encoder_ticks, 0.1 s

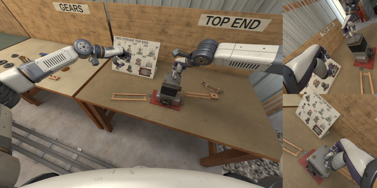R joints 110 51 -114 108 70 -52 69, 591 -190 245, -1 17 -99, 100 1 -1, 20, tips 15 22 124, 15 71 125, 6 44 74, -10 40 66, -21 40 59. L joints 81 46 -80 89 122 -34 -42, 639 84 292, 22 -45 -87, -39 78 -50, 10, tips 18 -29 106, 18 -65 108, 6 -44 74, -10 -40 66, -21 -39 59. Torso joints 766. Base. Head 0 50. Camera 126 -1 632, 64 0 -77, 0 -100 0
3301,2632,750,3280,2841,1455,2830,20,15,22,124,15,71,125,6,44,74,-10,40,66,-21,40,59,2972,2574,1137,3056,3434,1661,1572,10,18,-29,106,18,-65,108,6,-44,74,-10,-40,66,-21,-39,59,766,0,0,2048,2048,2621

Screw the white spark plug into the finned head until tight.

3283,2652,760,3213,3047,1554,2446,20,15,22,124,15,70,125,6,44,74,-10,40,66,-21,39,60,2971,2573,1137,3055,3434,1661,1571,10,18,-29,106,18,-65,108,6,-44,74,-10,-40,66,-21,-39,59,767,0,0,2048,2047,2621
